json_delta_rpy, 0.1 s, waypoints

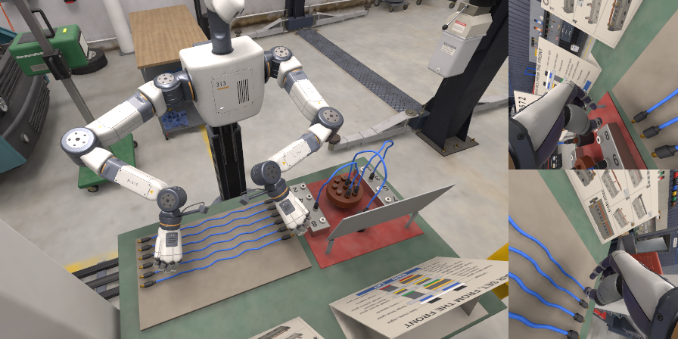R 551 -415 82, -4 -45 -89, 100 -8 0, 9, tips 15 30 124, 15 63 126, 7 43 74, -10 40 66, -22 40 59. L 630 10 124, 4 46 -89, -100 9 0, 9, tips 15 -30 125, 15 -64 125, 6 -43 74, -10 -40 66, -21 -40 59. Base. Camera 1010 -290 902, -63 26 -73, 41 91 -4

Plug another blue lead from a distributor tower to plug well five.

{"right": {"position": {"x": 2.3, "y": -42.8, "z": -11.9}, "rotation": {"roll": -2.6, "pitch": -0.1, "yaw": 0.0}, "grip": 0.08, "thumb": {"thumb_x": 0.2, "thumb_y": 0.1, "thumb_z": 0.0}, "index": {"index_x": -0.4, "index_y": 0.5, "index_z": -0.1}, "middle": {"middle_x": -0.1, "middle_y": 0.1, "middle_z": 0.2}, "ring": {"ring_x": 0.0, "ring_y": 0.1, "ring_z": -0.9}, "little": {"little_x": 0.7, "little_y": 0.1, "little_z": -0.5}}, "left": {"position": {"x": -19.8, "y": -20.8, "z": -35.7}, "rotation": {"roll": 2.5, "pitch": -0.1, "yaw": 0.0}, "grip": 0.10, "thumb": {"thumb_x": 0.2, "thumb_y": -0.1, "thumb_z": 0.0}, "index": {"index_x": -0.6, "index_y": -0.8, "index_z": -0.1}, "middle": {"middle_x": -0.4, "middle_y": -0.2, "middle_z": -1.1}, "ring": {"ring_x": -0.1, "ring_y": 0.2, "ring_z": -0.1}, "little": {"little_x": -0.5, "little_y": -0.1, "little_z": -0.9}}, "base": {"forward": 0.0, "left": -0.3, "turn_left": 0.0}}
